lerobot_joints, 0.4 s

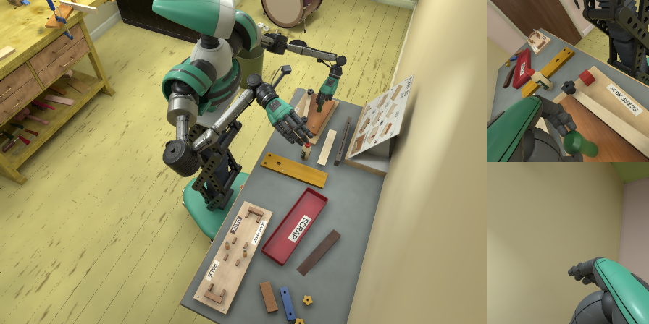R joints 83 66 -56 134 -163 103 -79, 480 -297 610, 81 -14 -57, 32 -71 63, 96, tips 15 -12 123, 21 106 124, 4 106 125, -13 107 122, -28 104 102. L joints 28 49 -20 64 88 -96 -105, 417 397 119, -1 0 -100, 15 99 0, 30, tips 16 -23 124, 24 -69 126, 6 -68 125, -10 -43 56, -22 -42 51. Torso joints 453. Base. Camera 593 -984 1375, -25 54 -81, 91 42 0
{"right_j1.pos": 83.3, "right_j2.pos": 66.3, "right_j3.pos": -56.1, "right_j4.pos": 133.5, "right_j5.pos": -162.7, "right_j6.pos": 103.4, "right_j7.pos": -79.2, "right_grip.pos": 100, "right_thumb_x.pos": 15.0, "right_thumb_y.pos": -12.0, "right_thumb_z.pos": 123.1, "right_index_x.pos": 21.1, "right_index_y.pos": 105.7, "right_index_z.pos": 124.2, "right_middle_x.pos": 4.0, "right_middle_y.pos": 106.3, "right_middle_z.pos": 125.3, "right_ring_x.pos": -12.5, "right_ring_y.pos": 106.7, "right_ring_z.pos": 121.6, "right_little_x.pos": -28.1, "right_little_y.pos": 104.4, "right_little_z.pos": 102.2, "left_j1.pos": 27.5, "left_j2.pos": 49.1, "left_j3.pos": -20.3, "left_j4.pos": 64.5, "left_j5.pos": 88.0, "left_j6.pos": -96.2, "left_j7.pos": -104.5, "left_grip.pos": 31, "left_thumb_x.pos": 15.5, "left_thumb_y.pos": -23.5, "left_thumb_z.pos": 124.5, "left_index_x.pos": 24.5, "left_index_y.pos": -68.7, "left_index_z.pos": 125.7, "left_middle_x.pos": 6.4, "left_middle_y.pos": -68.4, "left_middle_z.pos": 125.3, "left_ring_x.pos": -9.9, "left_ring_y.pos": -43.5, "left_ring_z.pos": 55.5, "left_little_x.pos": -22.0, "left_little_y.pos": -42.1, "left_little_z.pos": 51.1, "t1.pos": 453.3, "forward.pos": 0.0, "left.pos": 0.0, "turn_left.pos": 0.0}

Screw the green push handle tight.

{"right_j1.pos": 83.2, "right_j2.pos": 66.4, "right_j3.pos": -56.1, "right_j4.pos": 133.4, "right_j5.pos": -162.7, "right_j6.pos": 103.3, "right_j7.pos": -79.1, "right_grip.pos": 100, "right_thumb_x.pos": 14.9, "right_thumb_y.pos": -12.0, "right_thumb_z.pos": 123.1, "right_index_x.pos": 21.1, "right_index_y.pos": 105.6, "right_index_z.pos": 124.3, "right_middle_x.pos": 3.9, "right_middle_y.pos": 106.3, "right_middle_z.pos": 125.3, "right_ring_x.pos": -12.6, "right_ring_y.pos": 106.7, "right_ring_z.pos": 121.6, "right_little_x.pos": -28.2, "right_little_y.pos": 104.3, "right_little_z.pos": 102.2, "left_j1.pos": -0.3, "left_j2.pos": 55.8, "left_j3.pos": -2.8, "left_j4.pos": 87.6, "left_j5.pos": 87.6, "left_j6.pos": -65.4, "left_j7.pos": -60.6, "left_grip.pos": 41, "left_thumb_x.pos": 16.3, "left_thumb_y.pos": -19.5, "left_thumb_z.pos": 124.5, "left_index_x.pos": 24.0, "left_index_y.pos": -74.8, "left_index_z.pos": 125.7, "left_middle_x.pos": 6.4, "left_middle_y.pos": -73.5, "left_middle_z.pos": 125.2, "left_ring_x.pos": -9.9, "left_ring_y.pos": -41.9, "left_ring_z.pos": 59.7, "left_little_x.pos": -22.0, "left_little_y.pos": -41.4, "left_little_z.pos": 54.7, "t1.pos": 453.3, "forward.pos": 0.0, "left.pos": 0.1, "turn_left.pos": 0.0}
